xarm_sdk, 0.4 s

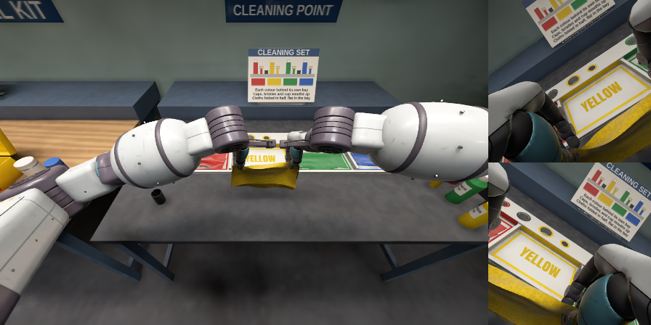R 627 -168 190, 0 0 -100, 100 0 0, 0, tips 23 53 150, 30 71 154, 6 69 152. L 626 15 189, -1 0 -100, -100 0 1, 0, tips 23 -51 151, 31 -69 154, 6 -68 153. Base. Head 0 46. Camera 201 0 634, 70 0 -72, 0 -100 0
right.set_servo_cartesian([626.8, -168.3, 190.4, -180.0, 0.2, 89.8])
right.set_gripper_position(0)
right.move_thumb(22.5, 53.0, 150.3)
right.move_index(30.2, 70.6, 153.8)
right.move_middle(6.5, 69.0, 152.3)
left.set_servo_cartesian([626.0, 14.6, 189.4, 179.3, 0.1, -90.2])
left.set_gripper_position(0)
left.move_thumb(22.5, -50.6, 151.3)
left.move_index(30.7, -69.4, 154.2)
left.move_middle(6.4, -67.5, 152.8)
base.move(0.0, 0.0, 0.0)
head.move(0.0, 45.8)

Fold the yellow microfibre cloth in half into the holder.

right.set_servo_cartesian([626.7, -168.6, 190.4, -180.0, 0.1, 89.7])
right.set_gripper_position(4)
right.move_thumb(23.6, 63.8, 145.9)
right.move_index(29.8, 59.9, 149.3)
right.move_middle(6.2, 67.0, 151.2)
left.set_servo_cartesian([625.9, 14.4, 189.5, 179.3, 0.1, -90.2])
left.move_thumb(23.7, -65.2, 145.7)
left.move_index(29.7, -56.8, 149.4)
left.move_middle(6.6, -64.2, 151.2)
base.move(0.0, 29.1, -0.1)
head.move(0.1, 45.8)
